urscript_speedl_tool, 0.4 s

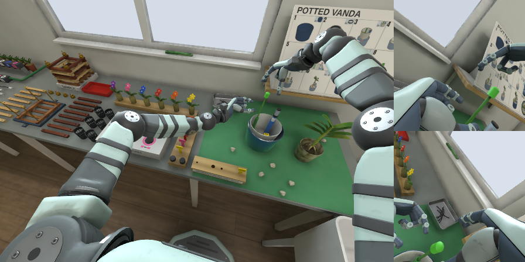R 284 361 506, -17 97 -14, -25 9 96, 81, tips 15 -10 104, 20 89 104, 5 90 106, -8 33 58. L 225 444 486, 99 0 -11, -11 1 -99, 25, tips 13 -13 104, 13 -65 106, 5 -36 62, -8 -34 55. Base. Head 15 51. Camera 1445, 0 78 62, 100 0 0

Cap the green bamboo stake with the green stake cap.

speedl(in_tool([0.000, -0.002, 0.026, 0.00, 0.00, 0.00]), a=5) # right
rq_move(78) # right
set_thumb([0.001, 0.035, 0.002]) # right
set_index([0.000, -0.039, 0.002]) # right
set_middle([0.000, -0.036, 0.000]) # right
set_ring([0.000, 0.000, 0.000]) # right
speedl(in_tool([0.000, 0.000, 0.000, 0.00, 0.00, 0.00]), a=5) # left
rq_move(174) # left
set_thumb([0.000, 0.000, 0.000]) # left
set_index([0.000, 0.000, 0.000]) # left
set_middle([0.000, 0.000, 0.000]) # left
set_ring([0.000, 0.000, 0.000]) # left
set_base([0.000, 0.000, 0.000])
set_head([0.00, 0.00])
